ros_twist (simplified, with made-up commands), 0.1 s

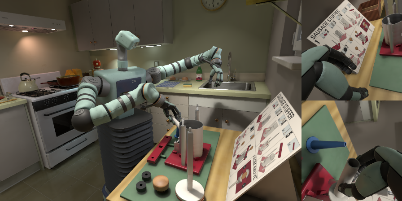R 496 -4 130, 54 3 -84, -5 100 1, 15, tips 13 23 104, 18 51 105, 3 50 105. L 509 301 261, -15 -31 -94, -91 42 0, 39, tips 13 -13 104, 18 -65 106, 4 -65 105. Base. Camera 976 -551 448, -74 61 -28, 65 76 -6

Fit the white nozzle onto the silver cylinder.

right_twist: {linear: {x: -0.015, y: -0.111, z: -0.002}, angular: {x: 0.10, y: -0.72, z: 0.39}}
right_gripper: {position: 0.000}
right_thumb: {thumb_x: 0.000, thumb_y: -0.015, thumb_z: 0.005}
right_index: {index_x: -0.003, index_y: 0.010, index_z: 0.010}
right_middle: {middle_x: 0.000, middle_y: 0.000, middle_z: 0.000}
left_twist: {linear: {x: 0.000, y: 0.000, z: 0.000}, angular: {x: 0.00, y: 0.00, z: 0.00}}
left_gripper: {position: 0.040}
left_thumb: {thumb_x: 0.000, thumb_y: 0.000, thumb_z: 0.000}
left_index: {index_x: 0.000, index_y: 0.000, index_z: 0.000}
left_middle: {middle_x: 0.000, middle_y: 0.000, middle_z: 0.000}
cmd_vel: {linear: {x: 0.000, y: 0.000}, angular: {z: 0.00}}
